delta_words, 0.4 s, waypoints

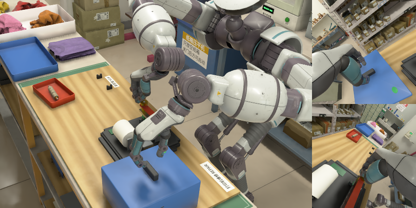R -28 827 1208, -1 100 1, -64 -1 77, 0, tips 34 62 145, 30 74 154, 5 73 154. L 10 769 834, 0 100 0, 87 0 49, 42, tips 21 -26 153, 30 -89 154, 6 -89 154. Base. Camera 1815, 2 57 82, 100 -3 0

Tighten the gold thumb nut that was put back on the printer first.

R right 4 down 1 near 1 ccw 24 tipright 1 open 50t482452508i500513501m501513501 L right 1 near 1 tipaway 0 open 1t501500500i500500500m500500500 B500500500
